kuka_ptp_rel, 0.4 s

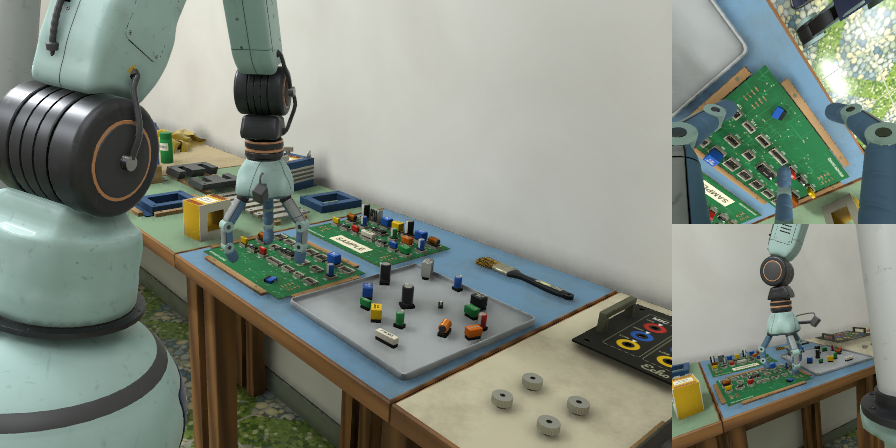R joints -37 16 132 -16 25 -71, 257 210 62, 1 -1 -100, -54 84 -1, 101, tips 0 -63 147, 49 28 146, -49 28 147. Torso joints 222. Base. Camera -108 -641 411, 48 82 -31, 87 -49 3

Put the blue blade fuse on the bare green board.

PTP_REL {A1 0.74, A2 0.44, A3 -0.14, A4 -1.14, A5 0.08, A6 0.33}
GRIP(69.6)
SET_thumb({thumb_x 0.0, thumb_y 11.5, thumb_z 0.0})
SET_index({index_x -12.4, index_y -7.3, index_z -8.2})
SET_middle({middle_x 11.8, middle_y -7.2, middle_z -7.1})
